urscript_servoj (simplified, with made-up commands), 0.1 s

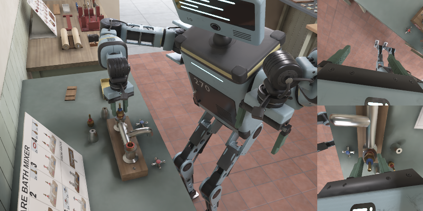R joints 123 42 -95 112 -84 88 164, 459 -171 132, 0 1 -100, 100 -6 0, 40. L joints 25 122 28 118 131 -95 39, 339 351 342, 0 0 -100, 0 -100 0, 110. Torso joints 420. Base. Camera 900 587 850, -51 -60 -62, -79 62 5
right: servoj([2.1548, 0.7263, -1.6609, 1.9549, -1.4686, 1.5281, 2.8539])
right: rq_move(162)
left: servoj([0.4326, 2.1376, 0.4957, 2.0674, 2.2940, -1.6617, 0.6802])
left: rq_move(0)
set_torso([0.420])
set_base([0.000, 0.000, 0.0000])

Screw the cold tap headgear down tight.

right: servoj([2.1391, 0.7266, -1.6419, 1.9524, -1.4740, 1.5413, 2.5371])
set_base([0.000, 0.000, 0.0001])
